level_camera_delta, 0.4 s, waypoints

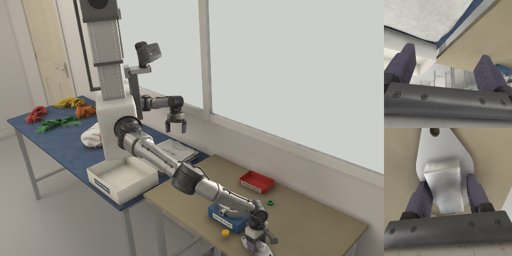R 209 1152 1173, 0 100 0, -73 0 -69, 56. L -154 983 1948, -5 94 -34, 92 -9 -39, 94. Base. Camera 1173, -3 45 89, 100 6 0

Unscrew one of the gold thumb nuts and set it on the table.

R499430503500508500500 L500500500 B500500500
